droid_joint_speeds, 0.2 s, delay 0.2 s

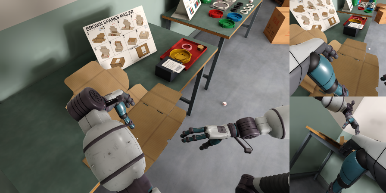R joints -12 30 -30 110 -2 7 12, 381 -26 713, 53 43 -73, 57 45 69, 119, tips 21 -14 152, 30 130 154, 6 130 155. L joints 39 24 -16 94 69 -91 -12, 633 130 913, -40 -28 -87, -67 74 7, 99, tips 22 2 153, 30 -118 155, 6 -118 154. Torso joints 540. Base. Camera 296 481 1540, 41 -54 -74, -80 -60 0

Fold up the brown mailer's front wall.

[0.00, 0.00, 0.00, 0.00, 0.00, 0.00, 0.00, 0.00, 0.000, 0.000, 0.000, 0.000, 0.000, 0.000, 0.000, 0.000, 0.000, 0.04, 0.02, -0.17, 0.03, -0.03, 0.04, -0.55, 0.16, 0.000, 0.000, 0.000, 0.000, 0.000, 0.000, 0.000, 0.000, 0.000, 0.000, 0.000, 0.000, 0.00]
